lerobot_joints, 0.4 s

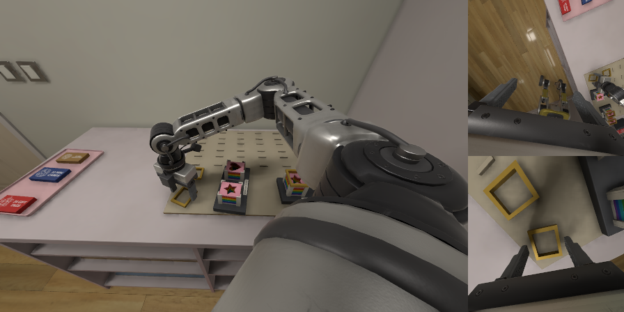R joints 88 48 -103 107 -95 77 -46, 422 -198 896, 0 0 -100, -96 -27 0, 71. L joints 144 13 -134 40 -37 115 -162, 481 206 1340, 0 0 -100, 0 -100 0, 110. Torso joints 430. Base. Head -50 40. Camera 95 -65 1313, 49 -59 -64, -77 -64 0
{"right_j1.pos": 88.0, "right_j2.pos": 47.7, "right_j3.pos": -102.6, "right_j4.pos": 106.7, "right_j5.pos": -95.4, "right_j6.pos": 77.3, "right_j7.pos": -46.0, "right_grip.pos": 64, "left_j1.pos": 143.7, "left_j2.pos": 12.5, "left_j3.pos": -134.4, "left_j4.pos": 39.6, "left_j5.pos": -36.9, "left_j6.pos": 114.9, "left_j7.pos": -162.1, "left_grip.pos": 100, "t1.pos": 430.2, "forward.pos": 0.0, "left.pos": 0.0, "turn_left.pos": 0.0, "pan.pos": -49.9, "tilt.pos": 40.1}

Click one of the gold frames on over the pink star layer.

{"right_j1.pos": 86.3, "right_j2.pos": 47.6, "right_j3.pos": -103.2, "right_j4.pos": 106.4, "right_j5.pos": -97.1, "right_j6.pos": 75.4, "right_j7.pos": -45.7, "right_grip.pos": 64, "left_j1.pos": 143.8, "left_j2.pos": 12.5, "left_j3.pos": -134.4, "left_j4.pos": 39.6, "left_j5.pos": -36.9, "left_j6.pos": 114.9, "left_j7.pos": -162.1, "left_grip.pos": 100, "t1.pos": 430.3, "forward.pos": 0.0, "left.pos": 0.0, "turn_left.pos": 0.0, "pan.pos": -49.9, "tilt.pos": 40.1}
